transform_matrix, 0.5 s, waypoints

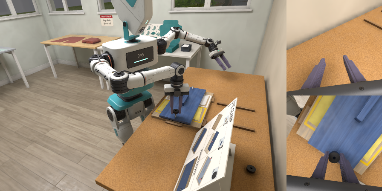R 428 23 77, 0 0 -100, 63 77 0, 32. L 316 717 115, 76 -2 -64, -3 -100 0, 55. Base. Camera 1007 -598 679, -71 49 -50, 60 80 -6
right matrix: -0.773 0.634 0.001 0.428 0.634 0.773 0.000 0.023 -0.001 0.001 -1.000 0.077; gripper: 0.032
left matrix: 0.644 -0.027 0.764 0.316 -0.018 -1.000 -0.021 0.717 0.765 0.000 -0.644 0.115; gripper: 0.055
base: 0.000 0.000 0.000

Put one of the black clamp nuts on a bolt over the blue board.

right matrix: -0.773 0.634 0.001 0.427 0.634 0.773 0.000 0.023 -0.001 0.001 -1.000 0.070; gripper: 0.000
left matrix: 0.645 -0.026 0.764 0.317 -0.017 -1.000 -0.020 0.716 0.764 0.000 -0.645 0.115
